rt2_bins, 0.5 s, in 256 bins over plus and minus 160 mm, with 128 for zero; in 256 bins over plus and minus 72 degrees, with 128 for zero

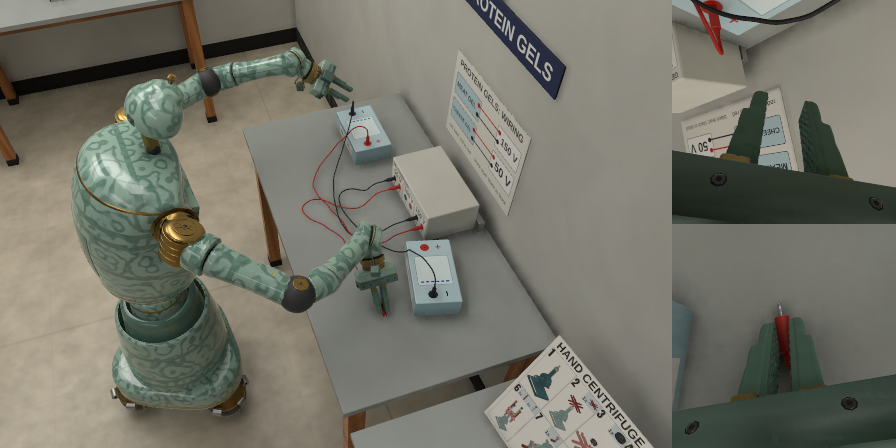R 564 -474 16, -8 -64 -76, -99 12 0, 10. L 781 196 219, 73 -39 -57, 65 65 39, 27. Base. Camera 53 -1276 1495, 27 59 -76, 90 -43 -1

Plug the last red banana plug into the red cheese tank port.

0 129 128 175 128 123 131 254 128 128 128 128 128 128 192 128 128 128
